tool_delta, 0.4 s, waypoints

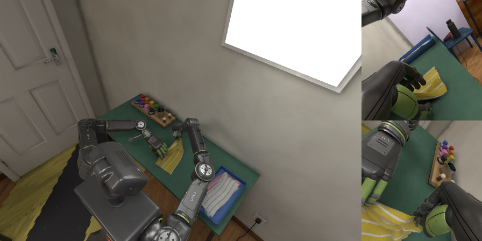R 22 976 788, 3 100 -3, -65 4 76, 0, tips 15 35 123, 21 46 124, 5 45 125, -13 47 122, -28 49 109. L -83 1041 689, 31 91 -26, -69 41 59, 37, tips 14 -21 125, 21 -73 126, 4 -72 125, -13 -73 121, -28 -75 109. Base. Camera 1076, 3 72 69, 100 -5 0

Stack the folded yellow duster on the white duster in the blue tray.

R500500500t503519493i499489495m500495497r500500500l501500500 L493492512499500500499t500500500i500500500m500500500r500500500l500500500 B500500500
